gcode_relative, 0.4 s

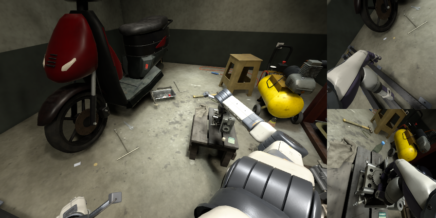R 352 -810 339, -2 -9 -100, 13 -99 8, 5, tips 18 31 106, 19 58 108, 7 45 63, -10 42 57, -22 42 52. L 382 11 347, 0 0 -100, -100 0 0, 96, tips 15 12 123, 21 -106 124, 4 -106 125, -13 -107 122, -28 -104 102. Base. Camera 113 -61 888, 58 -56 -59, -69 -72 0

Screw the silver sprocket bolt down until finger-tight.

T1 G91 G1 X0.6 Y-0.6 Z1.1 A-0.2 B0.8 C11.7 S5.2
T1 M100 (thumb) 0.2 0.6 -0.5
T1 M100 (index) 0.0 1.9 0.0
T1 M100 (middle) 0.0 -1.0 5.6
T1 M100 (ring) 0.2 -2.9 2.6
T1 M100 (little) 0.1 -1.4 2.9
